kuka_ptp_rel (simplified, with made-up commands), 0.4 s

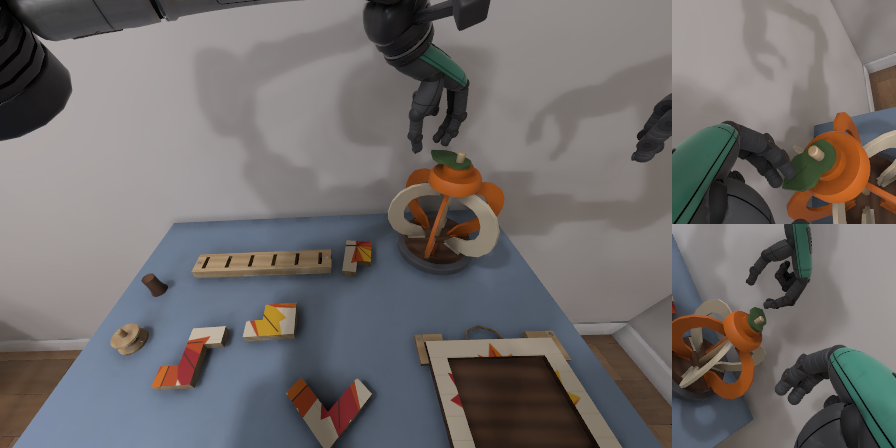R joints 145 91 -99 125 104 -64 -11, 474 -272 276, 33 0 -94, 67 71 23, 55, tips 15 11 124, 23 82 126, 6 81 126, -10 40 66, -21 39 60. L joints 135 21 -105 80 113 -54 6, 599 -44 240, 2 0 -100, -64 77 -1, 36, tips 16 -22 124, 24 -73 125, 6 -73 125, -10 -40 66, -21 -39 59. Torso joints 148. Base. Head 12 28. Camera 200 18 411, 72 18 -67, 20 -98 -5

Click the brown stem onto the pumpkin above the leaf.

R: PTP_REL {A1 -0.03, A2 0.14, A3 -0.03, A4 -0.08, A5 0.08, A6 0.02, A7 -0.21}
R: GRIP(55.5)
L: PTP_REL {A1 3.06, A2 21.13, A3 -3.88, A4 21.42, A5 -3.80, A6 2.22, A7 -4.56}
L: GRIP(36.1)
L: SET_thumb({thumb_x -0.9, thumb_y 4.7, thumb_z 1.3})
L: SET_ring({ring_x 1.1, ring_y 0.3, ring_z 0.8})
L: SET_little({little_x 0.3, little_y 0.0, little_z 1.2})
